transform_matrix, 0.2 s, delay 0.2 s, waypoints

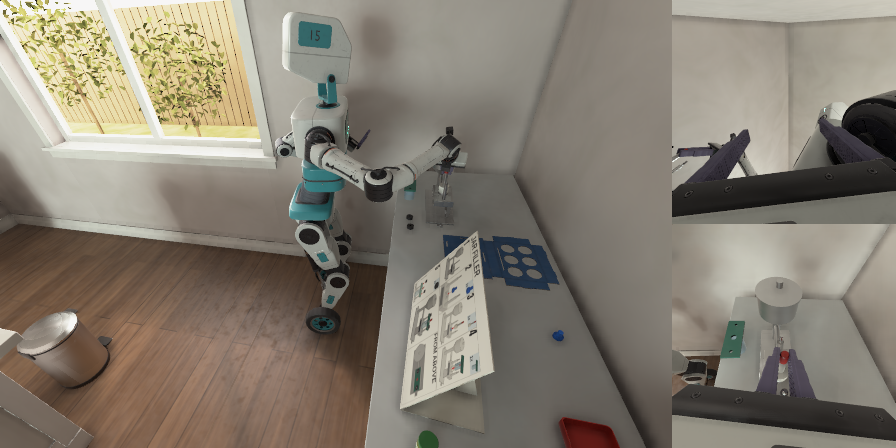R 560 -107 221, 22 67 -70, 95 -31 0, 15. L 179 189 328, 44 -46 77, -79 22 58, 128. Base. Camera 233 -1278 823, -10 79 -60, 99 8 -6
right matrix: 0.221 0.950 0.219 0.560 0.669 -0.311 0.675 -0.107 0.709 -0.003 -0.705 0.221; gripper: 0.015
left matrix: 0.439 -0.786 0.435 0.179 0.858 0.223 -0.463 0.189 0.267 0.577 0.772 0.328; gripper: 0.128
base: 0.000 0.000 0.000

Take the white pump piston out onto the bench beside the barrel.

right matrix: 0.217 0.953 0.210 0.553 0.677 -0.302 0.671 -0.106 0.703 -0.003 -0.711 0.256; gripper: 0.000
left matrix: 0.439 -0.786 0.435 0.180 0.858 0.223 -0.463 0.188 0.267 0.577 0.772 0.328
